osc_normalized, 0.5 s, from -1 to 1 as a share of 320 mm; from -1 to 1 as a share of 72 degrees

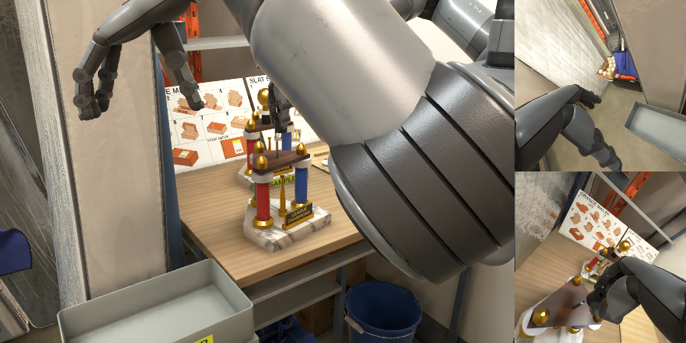R 493 26 267, 2 -2 -100, 90 -44 2, 21, tips 17 27 123, 25 65 124, 6 64 124, -14 43 56. L 291 441 408, 0 -1 -100, -64 -77 1, 96, tips 17 13 122, 29 -106 123, 6 -107 125, -18 -107 121. Base. Camera -162 645 509, 71 -59 -38, -65 -76 -3

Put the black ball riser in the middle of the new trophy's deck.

[-0.003, 0.035, -0.039, 0.002, -0.007, 0.000, 0.88, 0.000, 0.000, 0.000, 0.000, 0.000, 0.000, 0.000, 0.000, 0.000, 0.000, 0.000, 0.000, 0.000, 0.000, 0.000, 0.000, 0.000, 0.000, -1.00, 0.000, 0.000, 0.000, 0.000, 0.000, 0.000, 0.000, 0.000, 0.000, 0.000, 0.000, 0.000, 0.000, 0.000, 0.000]
